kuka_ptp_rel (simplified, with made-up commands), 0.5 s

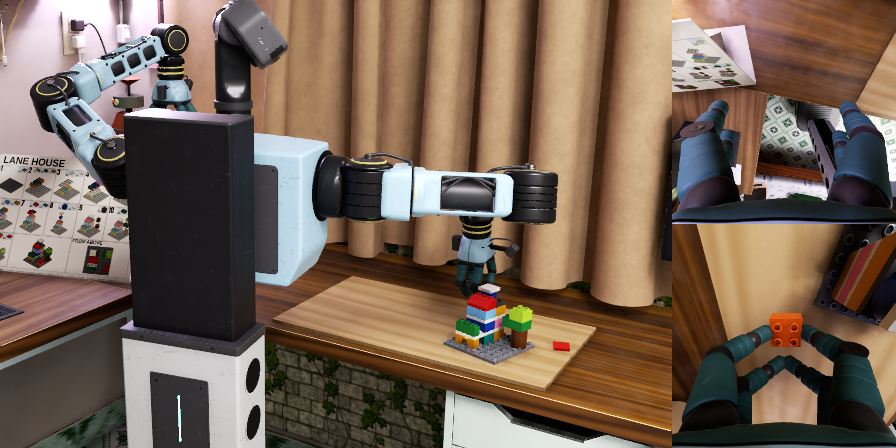R joints 87 74 -100 106 -99 73 45, 462 -364 821, 10 -2 -99, -97 21 -10, 25, tips 19 -18 130, 19 23 131, -19 6 127, -19 -4 127. L joints 127 62 -101 91 108 -112 120, 452 349 1106, 0 0 -100, 0 -100 0, 112, tips 19 66 131, 19 -66 131, -19 -66 131, -19 66 131. Torso joints 631. Base. Camera -1283 -651 1453, 91 32 -27, 33 -94 1

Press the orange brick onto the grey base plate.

R: PTP_REL {A1 4.02, A2 18.90, A3 6.11, A4 14.33, A5 5.95, A6 7.82, A7 -32.90}
R: GRIP(9.9)
